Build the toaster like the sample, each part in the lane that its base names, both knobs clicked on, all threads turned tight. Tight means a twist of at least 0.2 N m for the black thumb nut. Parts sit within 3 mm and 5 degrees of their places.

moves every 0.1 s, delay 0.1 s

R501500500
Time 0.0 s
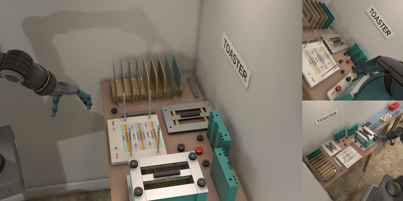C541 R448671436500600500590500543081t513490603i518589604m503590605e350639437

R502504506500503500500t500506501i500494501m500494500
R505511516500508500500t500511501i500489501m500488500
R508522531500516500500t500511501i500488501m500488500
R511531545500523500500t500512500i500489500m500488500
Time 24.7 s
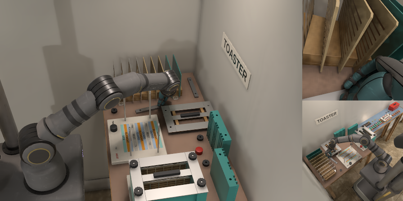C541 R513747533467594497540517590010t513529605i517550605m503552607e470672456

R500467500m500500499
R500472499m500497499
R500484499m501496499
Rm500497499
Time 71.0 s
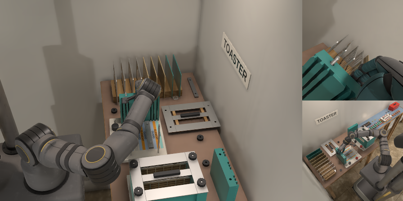C541 R492718508493597524484475596030t512516604i518559605m503559605e473686399

R525461470497516500500t500494500i500507500m500508500
R537473455496524500500t500496500i500506500m500506500e473479477
R545488445496529500500e469482474
R549499440495532500500e469484476
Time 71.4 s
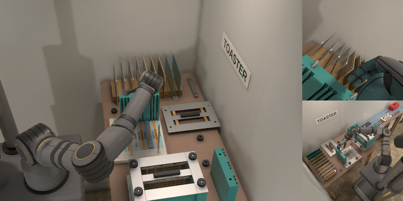C541 R501706498497598522503478598043t512511604i518566605m503567605e466679393

R551503439494532500500
R551503439494533501500
R551504439495533502500
R551504439495533502500
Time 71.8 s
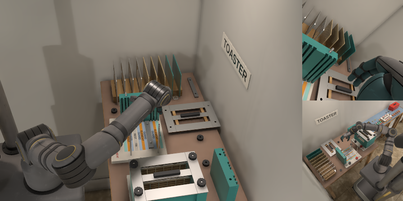C541 R519707478504599515539484591043t512511604i518567605m503567605e457673387

R552504439495532502500e489484504
R552503440495532503500e495485508
R552503440495533503500e501488511
R552503440496533503500
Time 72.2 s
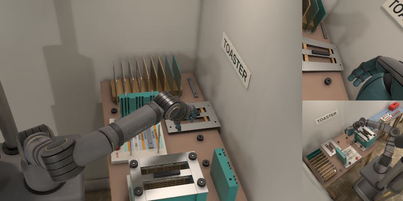C541 R537709457505600508571491570043t512511604i518567605m503567605e454668389

R552504440496533503500
R551504440496532504500
R549504444497530504500
R539505455497524503500
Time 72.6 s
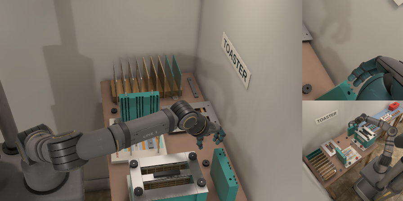C541 R555710437502600503592497539043t512511604i518567605m503567605e459666396

R528507469498518502500
R515506483
hold
hold
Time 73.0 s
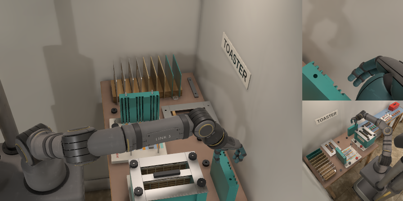C541 R565712427500600501598500520043t512511604i518567605m503567605e464668399

hold
hold
hold
R501510502
R501520503e503507496
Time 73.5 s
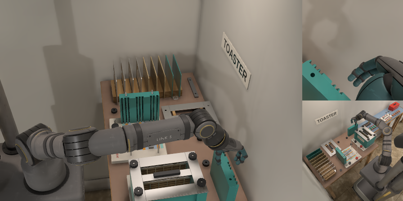C541 R565713427500600500598500520043t512511604i518567605m503567605e464668399

R502528503
R501528501
R500526500
R500523500
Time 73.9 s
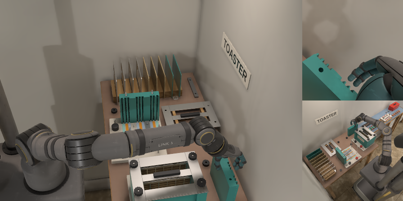C541 R565722428500600500598500520043t512511604i518567605m503567605e465671398

R500516500
hold
hold
hold
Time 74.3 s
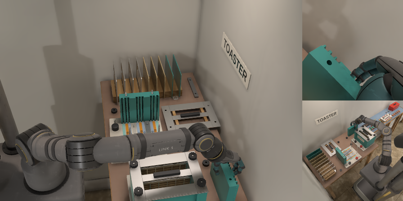C541 R565726428500600500598500520043t512511604i518567605m503567605e465672397

hold
R500501500t500506500i500495500m500495500
hold
Ri500495500m500495500
R500501500t500505500i500495500m500495500
Rt500504500i500495500m500495500
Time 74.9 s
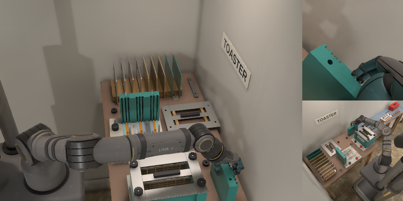C541 R565726428500600500598500520033t512516604i518561605m503562605e465672397

Rt500504500i500495500m500495500
Rt500499500i500495500m500495500
Rt501504499i500498499m500499499
R500499500t501513497i499493498m500497498
Rt502522494i499490497m501495498
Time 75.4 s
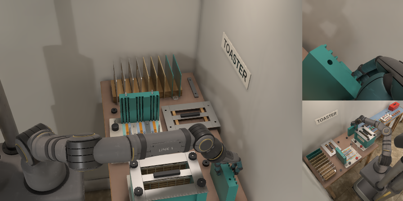C541 R565727428500600500598500520027t513518605i518557605m503558605e465672397

R500497500t502522494i499487497m501493498
R500494500t502521494i500486496
R500483500m500492498
R500469500m500492497
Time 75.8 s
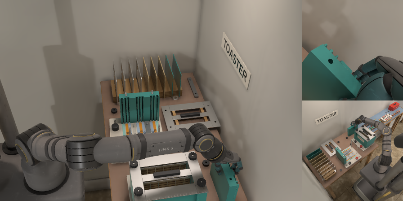C541 R565726428500600500598500520025t513520604i518557605m504558605e465672398

R500450500
R499434500e499488511
R494426503500496500500e499488511
R487424508500491500500
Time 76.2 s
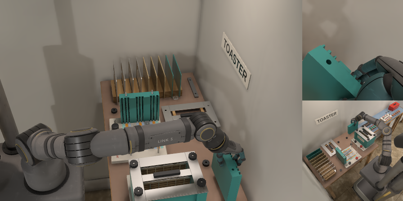C541 R565709428500600500598500520025t513520604i518557605m504558605e464668401

R473432517500482500500
R460442525500473500500
R448457531500464500500
R440468535500459500500e479495481
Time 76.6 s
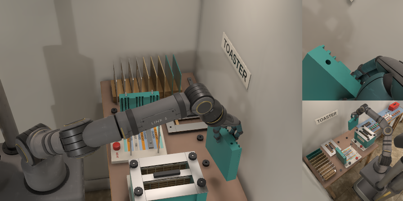C541 R556687433500600500591500541025t513520604i518556605m504558605e459662400

R436475538500456501500
R435477539500455501500
R435478539500454501500
R435478539501454501500
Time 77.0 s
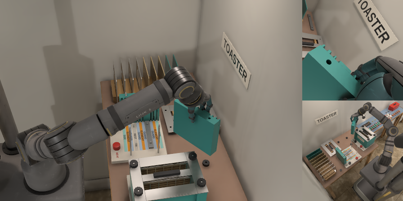C541 R534678445500600500560500580025t513520604i518556605m504558605e454662395

R435479539501455501500
R436482539501455501500e507506500
R441498536500459501500e509511497
R450516531500464501500
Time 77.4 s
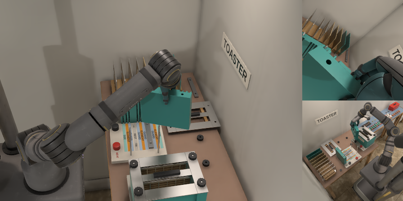C541 R512672458500600500512500599025t513520604i518556605m504558605e455664394

R466529520500476501500
R481531511
R493523504
hold
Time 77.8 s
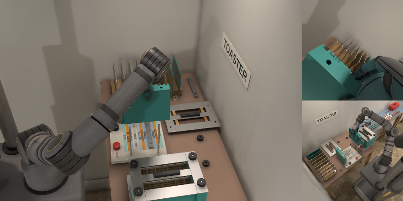C541 R501680464500600500486500599025t513520604i518556605m504558605e456668390

R500503500500499500500
R500500500
hold
hold
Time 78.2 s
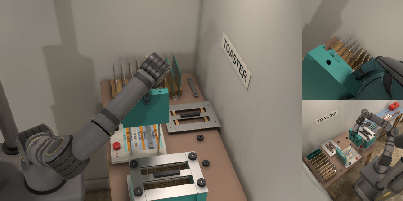C541 R500682464500600500485500599025t513520604i518556605m504557605e456669390

R501500500500501503500
R501501501500501505500
hold
hold
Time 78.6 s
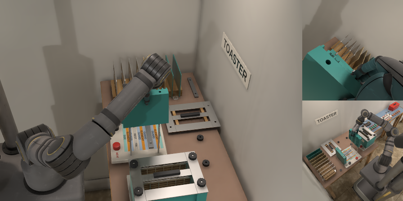C541 R500683464497600500485500599025t513520604i518556605m504558605e457669391

hold
hold
R500502499499501501500
R500504498
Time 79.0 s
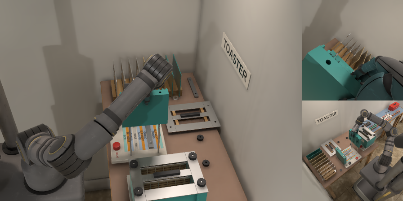C541 R500683464496600500485500599025t513520604i518556605m504558605e457669391

R500506498
R500505499
R500504500
R500503500
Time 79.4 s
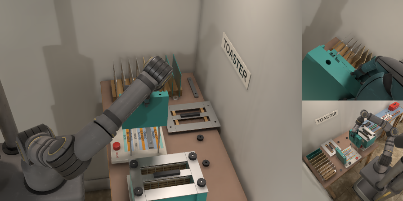C541 R500685464495600499486500599025t513520604i518556605m504558605e457669390

R500503500
R500503499
R500502500
hold
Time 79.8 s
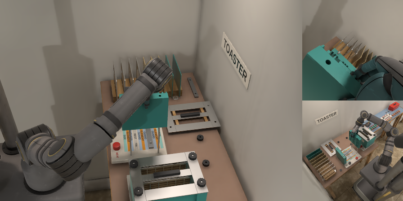C541 R500686464495600499486500599025t513520604i518556605m504558605e457670390

hold
hold
R502501498
R504503496
R504505496
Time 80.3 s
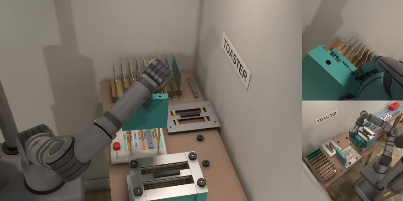C541 R501687464495600499486500599025t513520604i518556605m504558605e457670389

R503506497
R501507499499500501500
R500508499
hold
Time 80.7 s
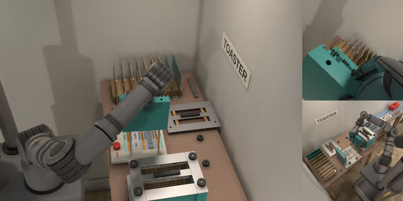C541 R501689463494600499486500599025t513520604i518556605m504557605e457671389

hold
hold
hold
R499507501
R497515503
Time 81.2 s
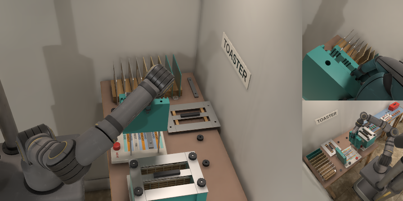C541 R501690463494600498486501599025t513520604i518556605m504557605e457672389

R497526503t503522493m500493498
R498534501
R499543500
R500548499e499519488
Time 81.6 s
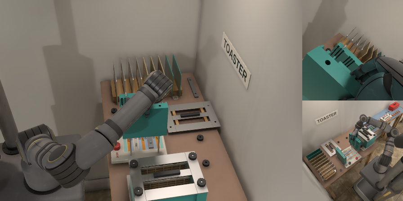C541 R500700464494600498486501599025t513520604i518556605m504558605e456675386

R500550499e500520489
R500547499
R500538499
R500527499
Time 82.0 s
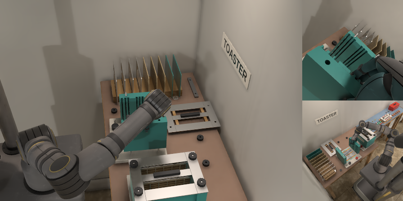C541 R500716464494600498486501599025t513520604i518557605m504558605e456681383

R500515499
hold
hold
hold
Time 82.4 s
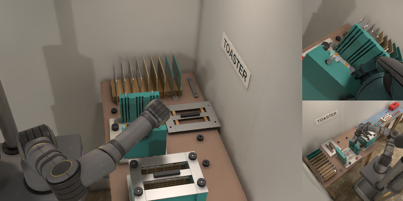C541 R500722464494600498486501599025t513520604i518557605m504558605e456682382

Rt501511497i499493498m500496499
Rt500499500i500499500m500499500
R501499499i500501500m500501500
R501497499t500499500i500501500m500502500
R501486500t500498500i500502500m500502500
R502473501500501500500t500497500i500502500m500502500
R507459507501507499500t500495500i500506500m500505500
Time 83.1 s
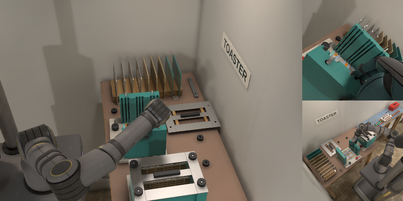C541 R500719463494600498486501599030t513518604i518560606m504561606e456681383

R514454515503516499500i500505500m500504500
R523466526504527498500t500498500e499477513
R531484534505536498500
R535498539506541497500
